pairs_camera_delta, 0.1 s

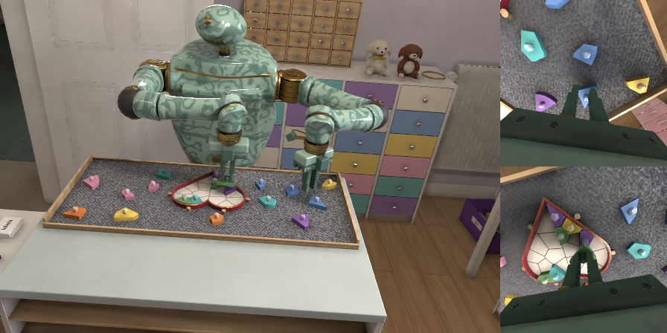R -68 28 1243, -7 85 52, 100 6 3, 13. L 174 58 1246, -7 86 51, 80 -25 54, 20. Base. Camera 734, 6 -86 -51

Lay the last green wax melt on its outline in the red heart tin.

R: position x=+24 y=+7 z=-1 rotation rx=+0.2 ry=-8.1 rz=-5.0 grip=-4 | L: position x=+21 y=+7 z=-1 rotation rx=-0.4 ry=+3.8 rz=+1.4
